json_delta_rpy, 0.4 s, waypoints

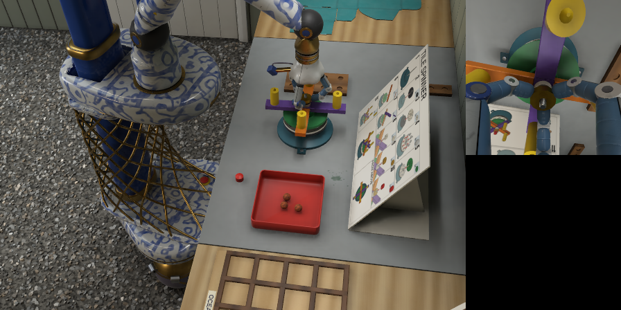R 529 27 111, 0 0 -100, 3 100 0, 26, tips 0 -22 132, 18 10 131, -18 11 132. Base. Camera 983 -1106 1228, -36 58 -73, 89 46 -7

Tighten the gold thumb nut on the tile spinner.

{"arm": {"position": {"x": -1.0, "y": -0.6, "z": 0.9}, "rotation": {"roll": -0.3, "pitch": -0.5, "yaw": -47.7}, "grip": 0.08, "thumb": {"thumb_x": 0.0, "thumb_y": 6.4, "thumb_z": -3.6}, "index": {"index_x": -9.4, "index_y": -4.4, "index_z": -5.7}, "middle": {"middle_x": 10.0, "middle_y": -6.2, "middle_z": -6.1}}}
